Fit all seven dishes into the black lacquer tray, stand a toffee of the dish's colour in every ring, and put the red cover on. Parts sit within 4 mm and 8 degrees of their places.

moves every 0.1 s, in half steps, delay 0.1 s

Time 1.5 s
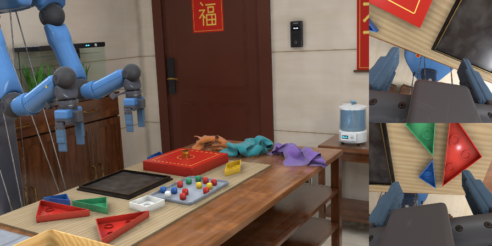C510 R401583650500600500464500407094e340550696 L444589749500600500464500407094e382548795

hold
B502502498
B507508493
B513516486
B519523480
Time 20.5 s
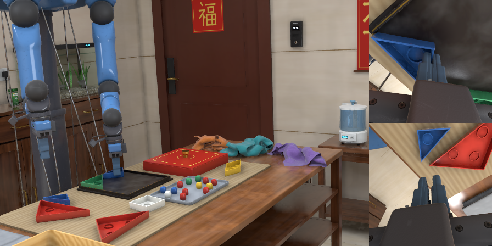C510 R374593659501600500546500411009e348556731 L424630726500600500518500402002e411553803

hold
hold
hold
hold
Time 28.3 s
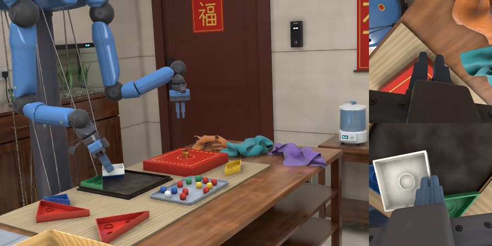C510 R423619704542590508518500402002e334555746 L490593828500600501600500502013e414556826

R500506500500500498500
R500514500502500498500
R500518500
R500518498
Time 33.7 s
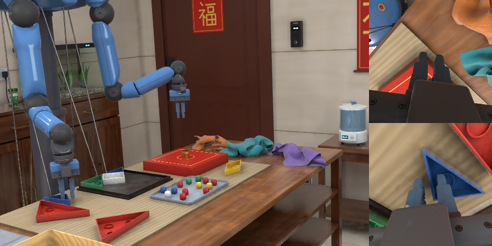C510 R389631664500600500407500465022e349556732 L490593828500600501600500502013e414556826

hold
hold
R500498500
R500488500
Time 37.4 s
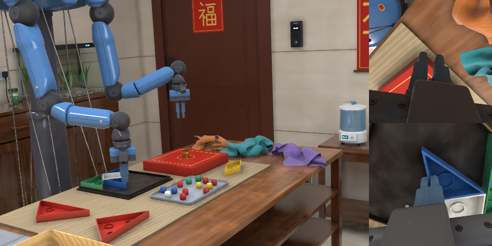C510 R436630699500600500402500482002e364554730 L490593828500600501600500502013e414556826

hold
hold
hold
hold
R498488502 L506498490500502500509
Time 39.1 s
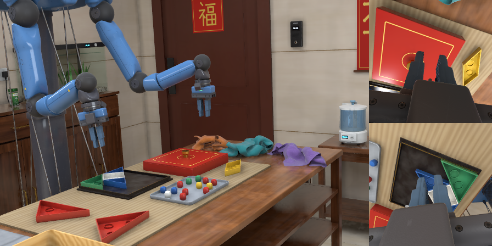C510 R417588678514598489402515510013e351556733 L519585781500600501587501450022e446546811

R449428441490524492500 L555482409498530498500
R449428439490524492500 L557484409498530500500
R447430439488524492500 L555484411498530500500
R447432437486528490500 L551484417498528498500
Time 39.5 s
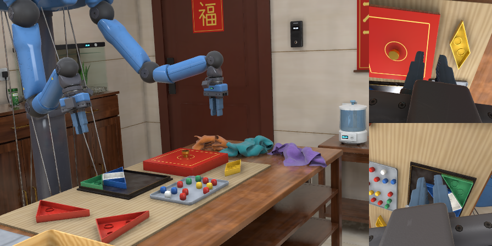C510 R406572665518596479406523525013e351556732 L531581760499600501573501431022e460534799

R445438435484532490500 L545486429498524498500
R439448431484528492500 L533488451500516500500
R435460429486524494500 L518492470500510500500
R437476433488522496500 L510496486
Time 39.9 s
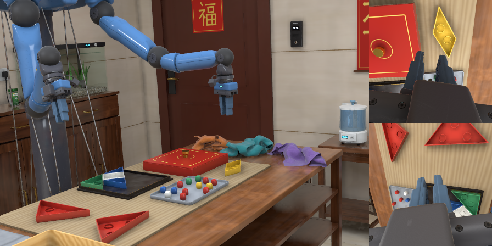C510 R393560650519591464415534541013e352555727 L539579747499600501561501421022e471518788

R445488441488518496500 L504498498498502498500
R461494457490514498500
R476498476494510500500
R490500490
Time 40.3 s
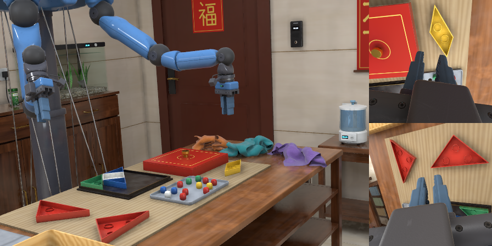C510 R382557639517588456422539549013e351555724 L540578745500600500560500420022e472515787

hold
hold
L498500500
hold
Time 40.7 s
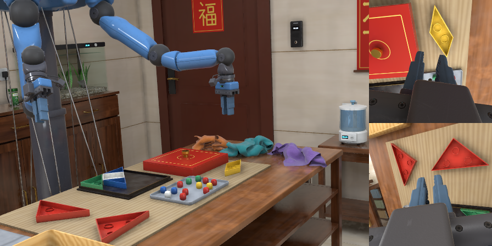C510 R382557638516588455422539549013e351555724 L540578746500600500560500420022e472515787

R498500500
R498506500e500506502 L500506500e500504500
R500516500e500516502 L500516500e502516500
R500528502e500530500 L500528500e500528500
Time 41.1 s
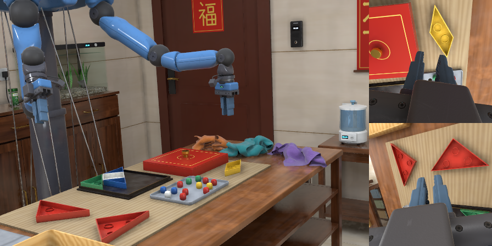C510 R381558638516588455422539549013e351555724 L540580746500600500560500420022e472516787

R500538500e500538500 L500538500e500538500
R500546500e498542504 L500546500e500540500
R500548500e498542506 L500548500e502538500
R500546500e498542504 L500546502e502538500
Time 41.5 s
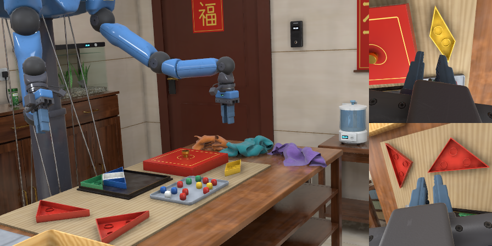C510 R382568638516588455422539549013e350563725 L540589746500600500560500420022e472523787

R500540500e500540502 L500540502e500540500
R500536500e500540500 L500536500e500540500
R500536500e500540500 L500536500e500540500
R500540500e500540502 L500540500e500540500
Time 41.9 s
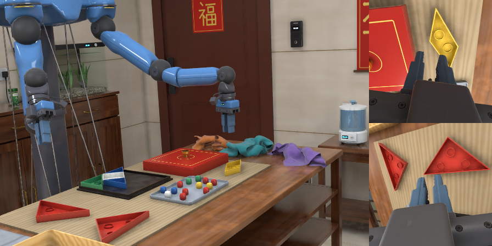C510 R382577638516588455422539549013e350572725 L540598746500600500560500420022e472532787

R500540500e500540500 L500540500e500540500
R500538500e500540500 L500538500e500540500
R498538500e500540500 L500538500e500540500
R498538500e500540500 L498540500e500540500
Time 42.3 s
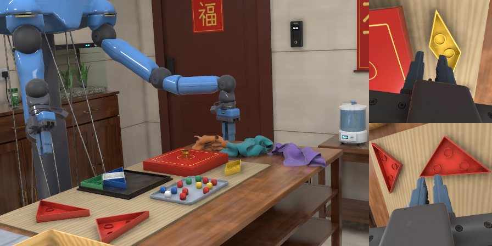C510 R382586638516588455422539549013e350581725 L540607746500600500560500420022e472541787

R500538502e500540500 L500538500e500540500
R500538500e500540500 L500538500e500540500
R500538500e500540500 L500536500e500540500
R500538500e500540500 L500538500e500540500
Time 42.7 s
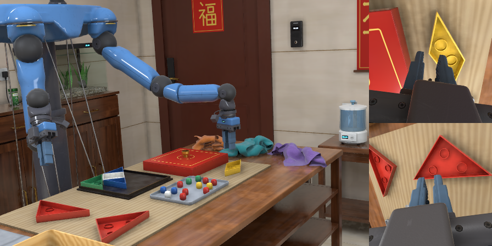C510 R381594638516588455422539549013e350590725 L540616746500600500560500420022e472549787

R500538500e500540500 L500538500e500540500
R500532500e502540496 L500532502e500542500
R500522500e502534492 L500522500e500538500
hold
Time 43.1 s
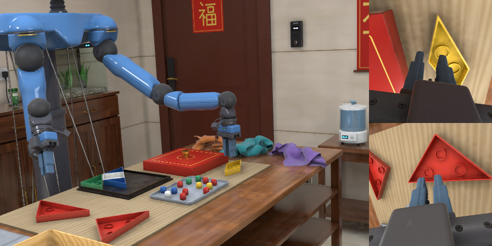C510 R382602638516588455422539549013e350598725 L540623746500600500560500420022e472558787

hold
R498500502
R498502502 L498502502
hold
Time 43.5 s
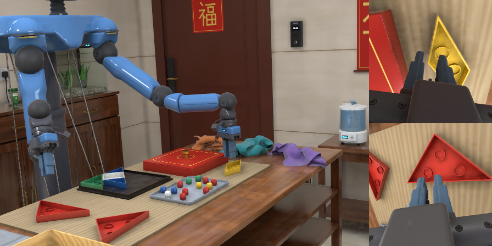C510 R381603638516588455422539549013e351600724 L540624745500600500560500420022e472561787

hold
L500506500
L500514500
L498522500
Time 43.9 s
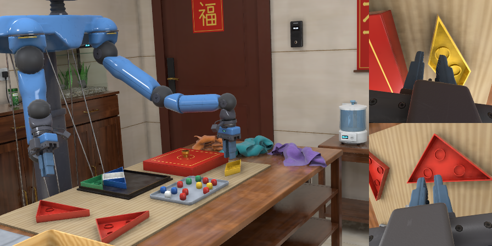C510 R382603638516588455422539549013e351600724 L540625746500600500560500420022e472561787

L498530500
L500528500
L500520500500500500478
L500512500
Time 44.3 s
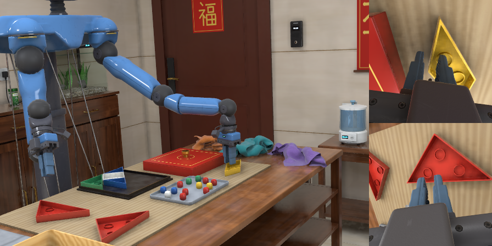C510 R382603638516588455422539549013e351600724 L540630746500600500560500420022e472560787

hold
hold
hold
hold
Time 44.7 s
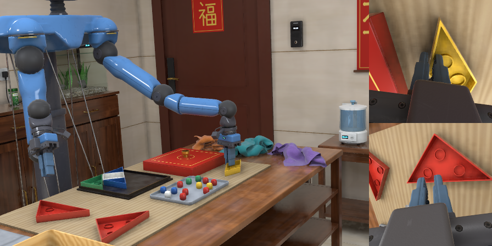C510 R382603638516588455422539549013e351600724 L540632746500600500560500420004e473559786

L500498500
L500490500
L500476500
L494458492
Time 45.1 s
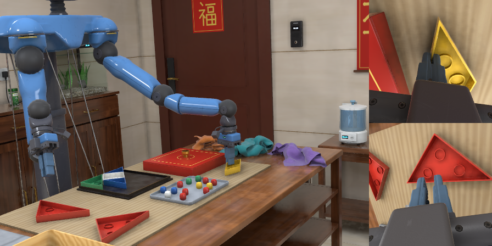C510 R382603638516588455422539549013e351600724 L540630746500600500560500420003e473559786

L486442482
L475450466500516500500
L463470451500534500500
L453486433500544500500
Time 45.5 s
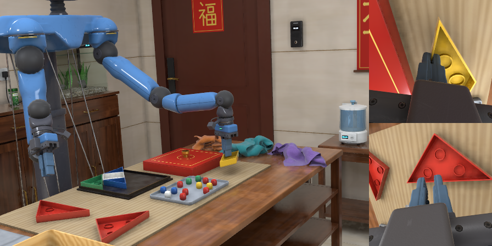C510 R382603638516588455422539549013e351600724 L536620740500600500553500415003e470562785

L445496421500550500500
L439498415500550500500
L437498415498550500500
L431498419498550500500
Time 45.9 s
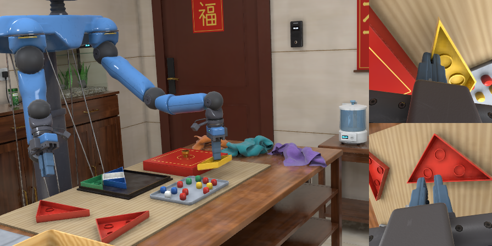C510 R382603638516588455422539549013e351600724 L524619723501600500518500402003e464561777

L427500425500550502500
L423498433500550502500
L417498439498550500500
L409500447498550500500
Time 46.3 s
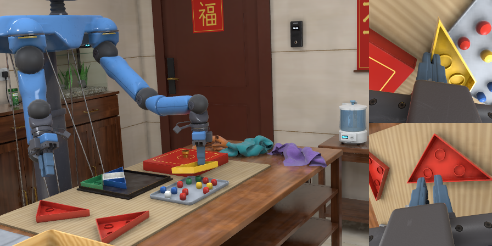C510 R382603638516588455422539549013e351600724 L507619707500600500480500402003e457560769

L407500453500550500500
L405498461500548500500
L400498468500546500500
L398498472500546502500
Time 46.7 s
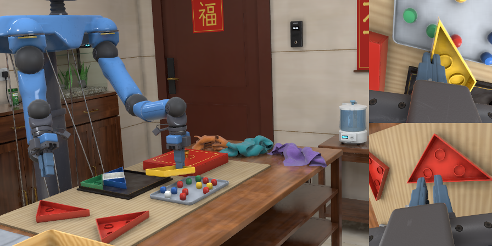C510 R382603638516588455422539549013e351600724 L486619697501600500445500417003e446566765

L398500474500546502500
L402500474500552500500
L404500473500558500500
L407500465500552502500
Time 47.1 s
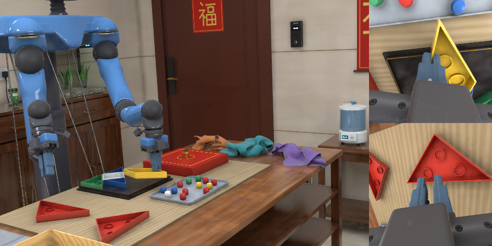C510 R382603638516588455422539549013e351600724 L464619691501600500417500444003e434572765

L407504461500540502500
L417504461500534500500
L429504463500532500500
L450502471500524502500
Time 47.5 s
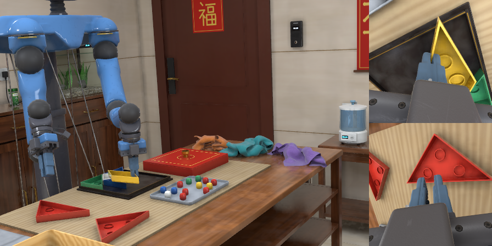C510 R381603638516588455422539549013e351600724 L445620683501600500404501472003e425571761

L470502482500514502500
L486498492498508500500
L494498498
hold
